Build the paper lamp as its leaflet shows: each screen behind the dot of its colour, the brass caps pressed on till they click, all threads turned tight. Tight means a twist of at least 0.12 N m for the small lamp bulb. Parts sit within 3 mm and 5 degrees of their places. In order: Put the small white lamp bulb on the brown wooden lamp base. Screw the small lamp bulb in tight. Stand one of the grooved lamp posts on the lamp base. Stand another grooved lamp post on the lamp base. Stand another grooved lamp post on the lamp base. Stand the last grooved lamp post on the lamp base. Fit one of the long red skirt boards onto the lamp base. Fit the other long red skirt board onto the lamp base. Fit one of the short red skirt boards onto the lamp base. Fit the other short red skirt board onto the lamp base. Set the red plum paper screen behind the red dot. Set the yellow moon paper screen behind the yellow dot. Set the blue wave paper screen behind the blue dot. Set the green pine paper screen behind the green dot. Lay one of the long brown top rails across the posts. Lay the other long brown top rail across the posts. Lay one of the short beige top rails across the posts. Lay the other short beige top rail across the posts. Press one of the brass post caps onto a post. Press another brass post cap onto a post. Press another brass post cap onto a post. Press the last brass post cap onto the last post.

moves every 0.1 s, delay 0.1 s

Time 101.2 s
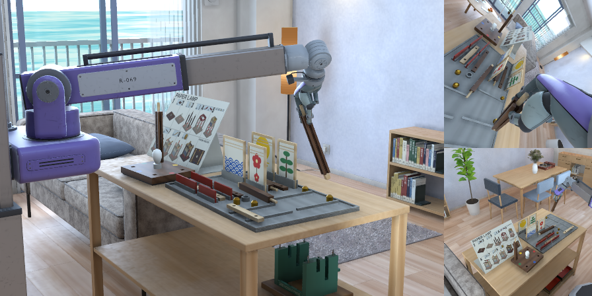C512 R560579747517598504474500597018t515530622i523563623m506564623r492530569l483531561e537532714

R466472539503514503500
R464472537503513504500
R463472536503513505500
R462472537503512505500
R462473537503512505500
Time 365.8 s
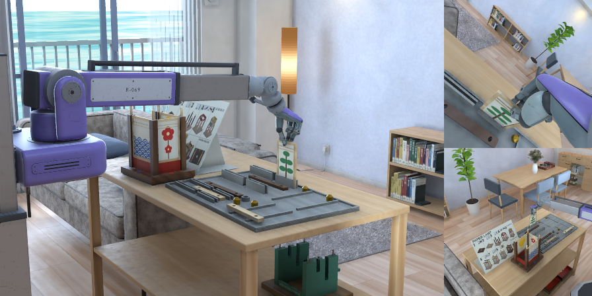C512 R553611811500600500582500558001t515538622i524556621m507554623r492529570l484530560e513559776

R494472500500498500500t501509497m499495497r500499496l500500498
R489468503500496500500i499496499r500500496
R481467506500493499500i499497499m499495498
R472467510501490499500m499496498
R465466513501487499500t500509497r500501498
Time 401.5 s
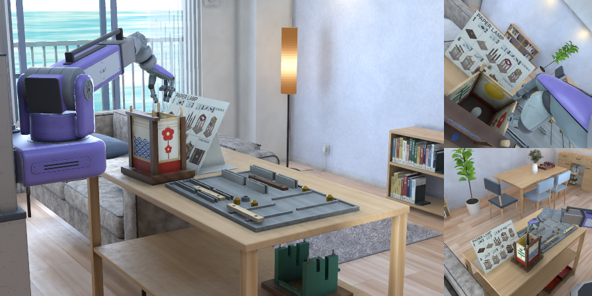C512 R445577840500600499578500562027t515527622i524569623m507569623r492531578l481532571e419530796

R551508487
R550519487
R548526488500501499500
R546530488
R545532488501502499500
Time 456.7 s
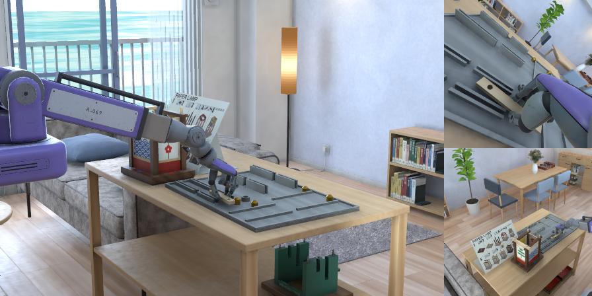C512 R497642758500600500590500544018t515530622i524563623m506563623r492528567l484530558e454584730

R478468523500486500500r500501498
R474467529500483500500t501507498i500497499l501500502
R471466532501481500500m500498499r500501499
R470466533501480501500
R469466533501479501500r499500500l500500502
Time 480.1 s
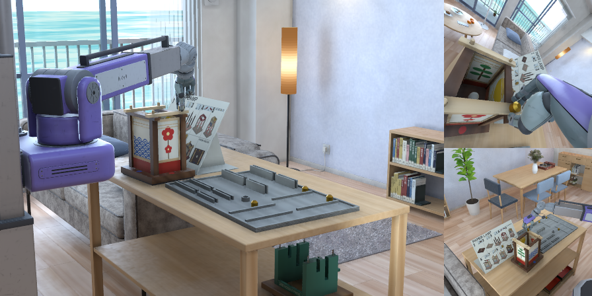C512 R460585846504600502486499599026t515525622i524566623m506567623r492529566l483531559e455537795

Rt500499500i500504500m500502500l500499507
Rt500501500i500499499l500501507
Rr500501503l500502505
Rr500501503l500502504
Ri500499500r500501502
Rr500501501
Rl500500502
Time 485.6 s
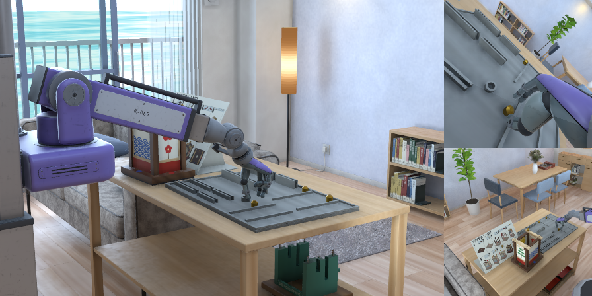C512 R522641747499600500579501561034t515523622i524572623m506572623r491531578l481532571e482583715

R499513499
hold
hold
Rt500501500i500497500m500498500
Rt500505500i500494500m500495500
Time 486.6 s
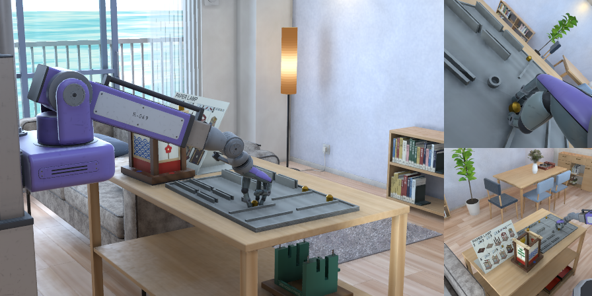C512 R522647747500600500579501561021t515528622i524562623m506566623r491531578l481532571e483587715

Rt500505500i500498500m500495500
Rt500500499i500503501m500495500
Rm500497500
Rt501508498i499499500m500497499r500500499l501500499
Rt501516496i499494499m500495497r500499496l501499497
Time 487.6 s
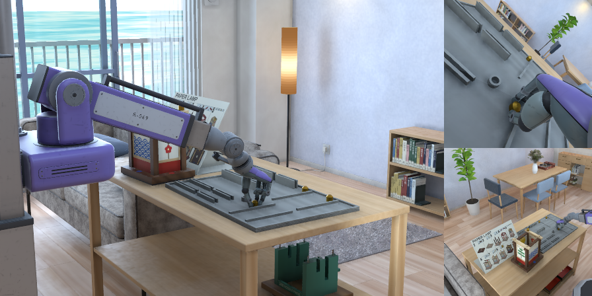C512 R522647747500600500579501561014t516532622i523561623m506561623r492530573l483531564e483587716

Rr500499496l501499496
R499495500
R498484503r500499496l500500498
R495475508
R490470515500501500500t500518493r500499496l500501499
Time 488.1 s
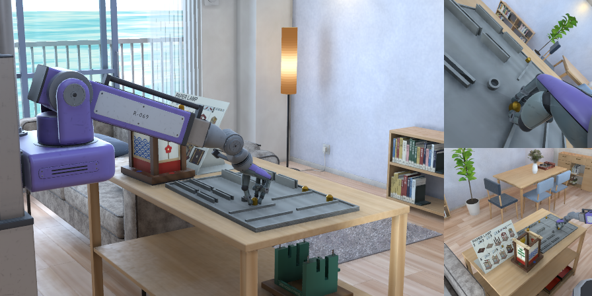C512 R522643748500600500579501561013t516532622i524561623m506560623r492529569l484530559e482586716

R484470523500502500500
R479470530500503500500r500500497l500501499
R475470536501503500500
R471470539501503500500
R470469540500503500500m500489495r500501497l501500500
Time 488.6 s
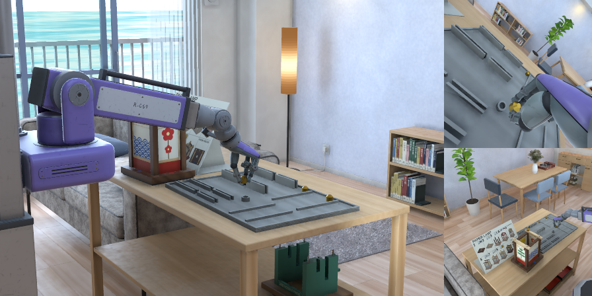C512 R512629761500600500582500558013t515532622i524561623m506561623r492528566l483531557e474574726

R468468540500503500500
R467469539501503500500
R466469538501503500500
R466470538500503500500
R465470537500503500500
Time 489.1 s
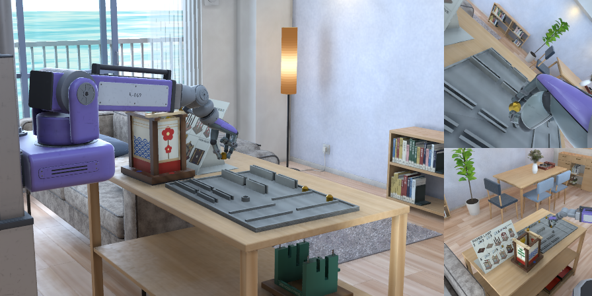C512 R496614781500600500585500553013t515532622i524561623m506561623r492529564l483531557e460562742

R464470536501503501500
R463470535501503501500
R462469535500503501500
R461469534500503500500
R460470533500503500500
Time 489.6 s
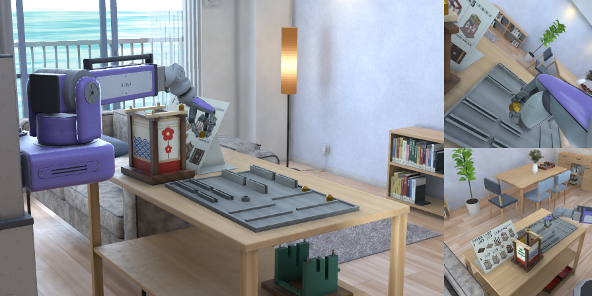C512 R478599799500600500588500548013t515532622i524561623m506561623r492529564l483531557e446550758

R460471531501503501500
R459470531501503501500
R458469530500503500500
R456471529500503500500
R457473527500503501500
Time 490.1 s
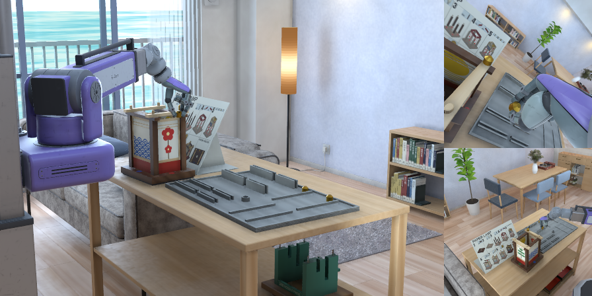C512 R458585815501600500590499543013t515532622i524561623m506561623r492529564l483531557e429538773

R459477525500502501500
R462484522500502501500
R468494518500502500500
R476504513
R486508508500501500500t502517494m500488494
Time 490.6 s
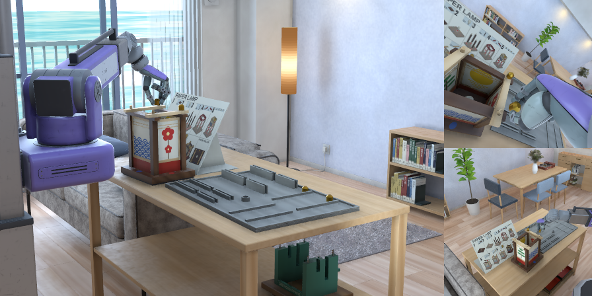C512 R439577826501600500592500539013t515532622i524561623m506561623r492529564l483531557e413530786

R493505503
hold
hold
hold
hold
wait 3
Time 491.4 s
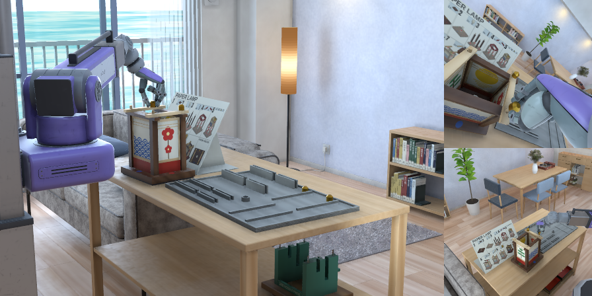C512 R436579827500600500592500538014t516532622i524561622m507560623r492529564l483531557e409532788

R500500499
R500502499499500500500
R500504500497500500500
R500505500497500500500
R500505500497500500500
R501504499
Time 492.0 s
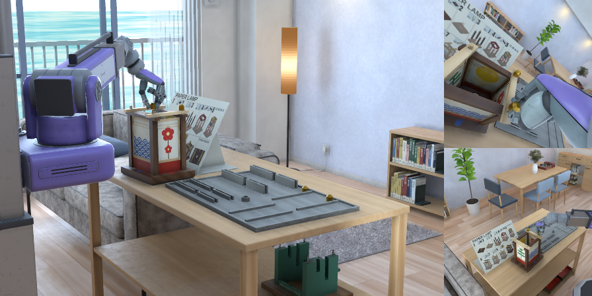C512 R436581828500600497592501538014t516532622i524561622m507560623r492529564l483531557e409533790

R501503499
R500503499
R500503499
R500504499
R501504499
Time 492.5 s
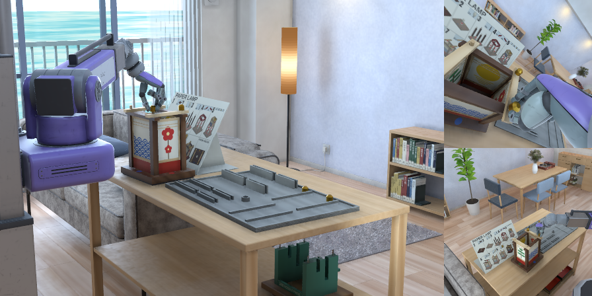C512 R436583828500600495592501538014t516532622i524561622m507560623r492529564l483531557e409535791

R500503499
R500502498
R500502498
R501503499
R500503499
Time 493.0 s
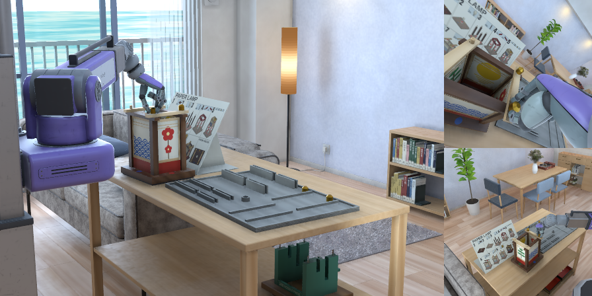C512 R436585827500600495592501538014t516532622i524560622m507560623r492529564l483531557e409537790

R500504499
R500499499
hold
hold
hold
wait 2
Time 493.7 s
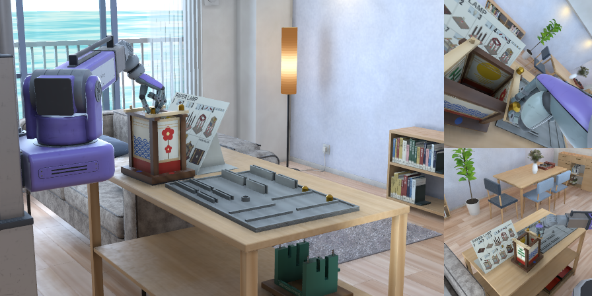C512 R436585828500600495592501538014t516532622i524560622m507560623r492529564l483531557e409537790

Rt500509497i499497499m499494498r500500499
Rt501500500i500501500m500501500r500500499
Rt500499500r499500500
Rr499500500
Rt500499500i500501500m500501500r500500499
Rr500500499
Rt500495500i500505500m500505500r501500500l500500501
Rt500492499i500508500m500509499r500500503l500500502
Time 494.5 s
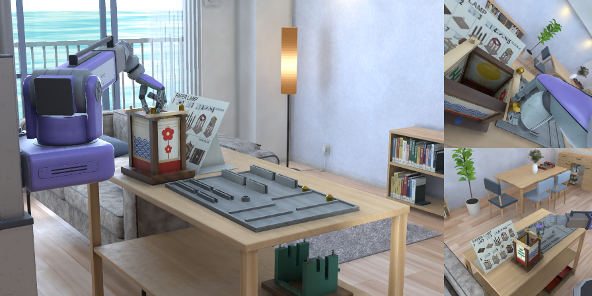C512 R436585828500600495592501538019t516529622i524563623m507563623r492529565l483531557e409537790

Rm500508500r499502509l499500508
Rt499497500i500505500m499505500l500500508
Rt499500500r499501506l499501509
Rr500501504l500501505
Rt500501500r500501503l500502504
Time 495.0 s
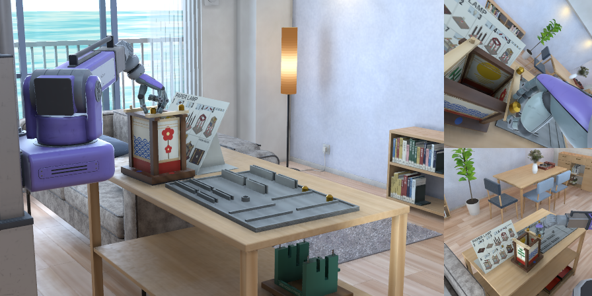C512 R436585828500600495592501538034t515522622i524571623m506572623r492530575l482531566e409537790

Rr500501503l500501502
Rl500501502
Rl500500502
Rl500500502
R501497499
R505488498
R511478496t500501500m500498500
R521477492501499500500t500501500m500499500
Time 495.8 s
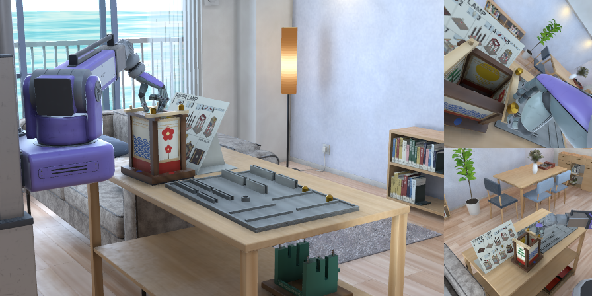C512 R437583827500600495592501538033t515523622i524572623m506572623r492531578l482532570e410536790

R530483489501498500500t500505499i499499500m500497499r500500499l501500500
R539495487500497500500t500501500i500501500m500499500
R546506485500497500500t500501500i500498500m500499500
R549516484501497500500t500505499m500498500r500500499
R551520483501497500500t500500501i500501500m500499500l500500501
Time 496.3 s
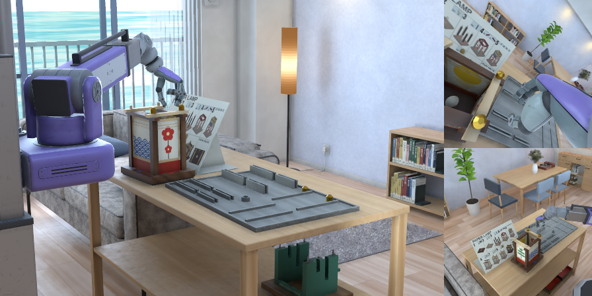C512 R454580822500600496591502542029t515526622i524571623m506569623r492531578l482532570e423531785

R552522483501497500500i500499500
R552523482t500504499i500498500m500498499l500501500
R551523482501498499500t500499500i500498500m500501500l500501501
R551523482501497499500t500499500
R551523483501497499500l500500501
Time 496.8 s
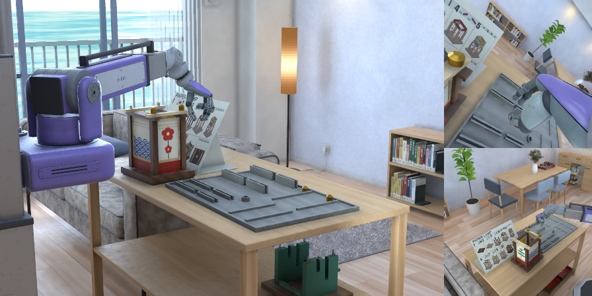C512 R480591814500600497589502546025t515528622i524569623m506568622r492532578l482532570e445541777

R552523483501497500500
R552523483501497500500
R552523483501497500500
R552523483501497499500
R551523483501497499500
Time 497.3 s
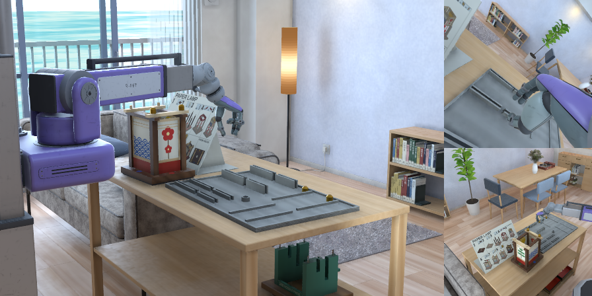C512 R505603807499600498586502551028t515526622i524569623m506569622r492532578l481532571e467550770

R550523483500497499500
R551523483500498499500
R552523483501498500500
R551523483501497500500
R551523482501497499500
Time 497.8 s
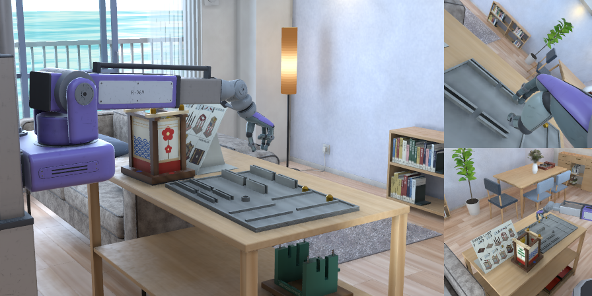C512 R531615799499600499583501555028t515526622i524569623m506569622r492532578l481532571e490561764

R551523482501497499500
R550522483501497500500
R548523484501497500500
R545523485
R540523486501498499500
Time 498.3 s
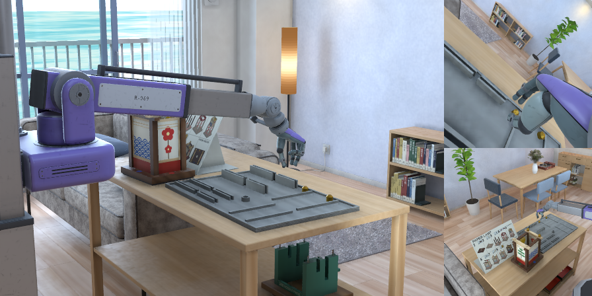C512 R556627792499600500580501560028t515526622i524569623m506569622r492532578l481532571e514571758

R530524489
R521522492
R510514495
hold
R500499499
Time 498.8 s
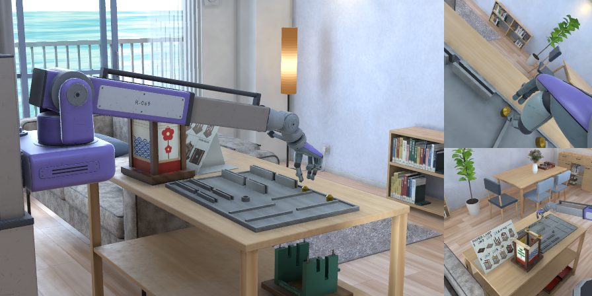C512 R567637788500600500579500561028t515526622i524569623m506569622r492532578l481532571e527581754

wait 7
R499498499
hold
hold
hold
R499508499500499500500
R499517499
R499522499
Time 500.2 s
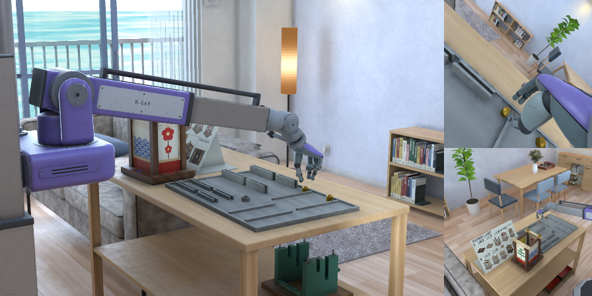C512 R567638788500600500579500561028t515526622i524569623m506569622r492532578l481532571e527582754

R499520499
R499512499
hold
hold
Rt500502500
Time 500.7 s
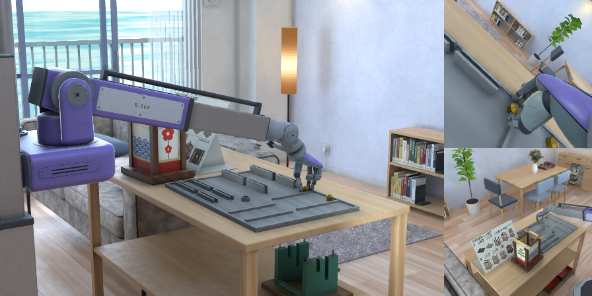C512 R567645788500600500579500561028t515526622i524569623m506569622r492532578l481532571e527589754

Rt500505500i500497500m500497501
Rt500505500
Rt500505500i500497500m500496500
Rt500504500i500497500m500494500
Rt500504500i500497500
Rt500504500m500495500
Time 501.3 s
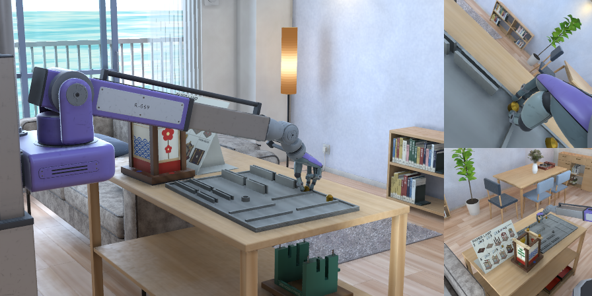C512 R567645788500600500579500561019t515532622i524566623m506566623r492532578l481532571e527589754

Rt500504499i499499500m500498499l501500500
Rt501510496i499496499m500495497r500499497l501500497
Rt502517493i499492498m500492496r500499496l502499496
Rt502517493m500491496r500499496
Ri499491498m499490497r500499496l502500496
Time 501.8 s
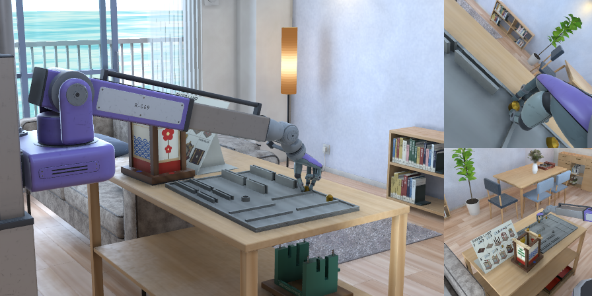C512 R567646788500600500579500561014t515535622i524564623m506564623r492531575l482532567e527589754

Rr500499496l502499496
Rr500499496l501499496
Rr500499496l501499496
hold
Rr500499496l501500497
hold
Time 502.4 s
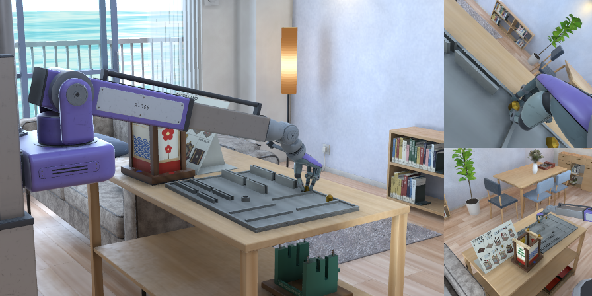C512 R567646788500600500579500561014t515535622i524564623m505563623r492529568l484530559e527589754

Rr500499496l500500498
hold
Rt501516494i498491498r500500497l500501499
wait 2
R498488500r499501497
R495477502500499500500
R488469506500498500500
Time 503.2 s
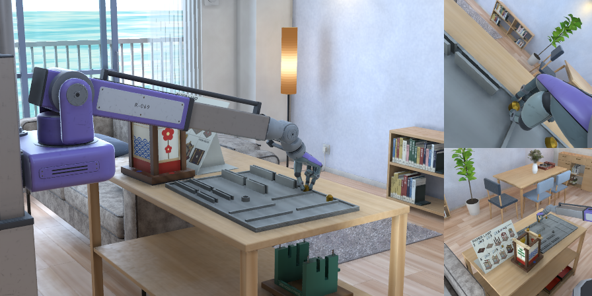C512 R567643788500600500579500561014t515535622i524564623m505563623r492529564l483531557e527588754

R482467511500496500500
R473468518500494500500
R467468522500492500500
R460470526500491500500
R457471528500490500500
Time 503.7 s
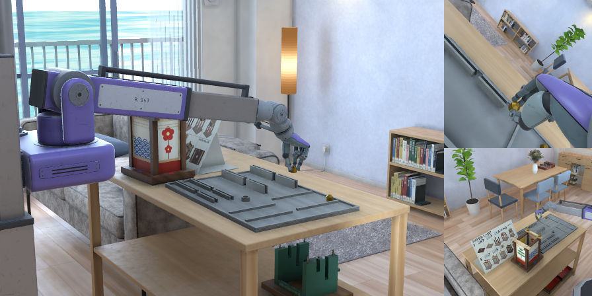C512 R555628796500600500573500568014t515535622i524564623m505563623r492529564l483531557e519575759

R455472529500489501500
R455472529500489501500
R455472530501490501500
R455473530501490500500
R455472530501489500500
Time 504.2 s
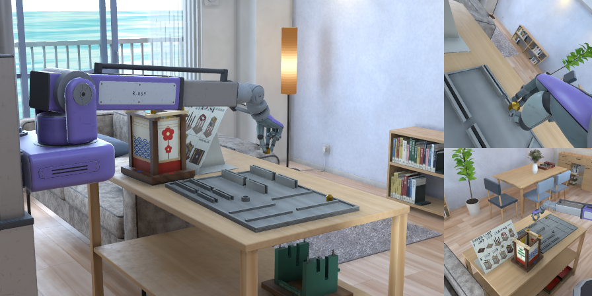C512 R533615811500600500560500580014t515535622i524564623m505563623r492529564l483531557e503564768

R455472529500489501500
R455472529500490501500
R455473529500490501500
R455473529501489500500
R455473529501489500500
